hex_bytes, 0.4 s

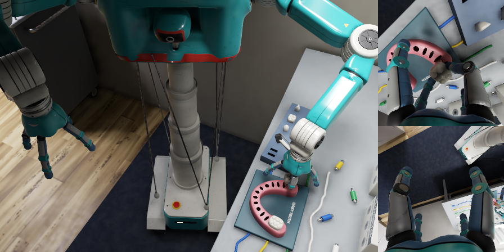R -309 583 444, 0 100 0, 100 0 -5, 126, tips 0 -73 123, 72 0 123, 0 72 123, -72 0 123. L 284 896 539, 0 100 0, 27 0 96, 29, tips 0 21 122, 76 0 122, 0 -21 122, -75 0 122. Base. Camera 988, -3 76 65, 100 3 0

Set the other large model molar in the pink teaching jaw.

8008008008008008000008008008008008008008008008008008008008288208437FC8017E4E3D800800800800800800800800800800800800800800800
